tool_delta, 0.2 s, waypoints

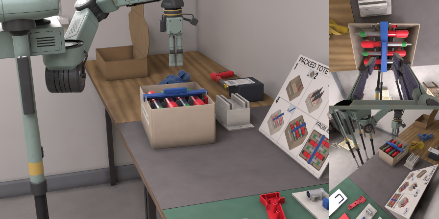R 18 427 1824, 0 100 0, 17 0 -99, 45. Base. Camera 695, -1 32 95, 100 4 0

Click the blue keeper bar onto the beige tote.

done
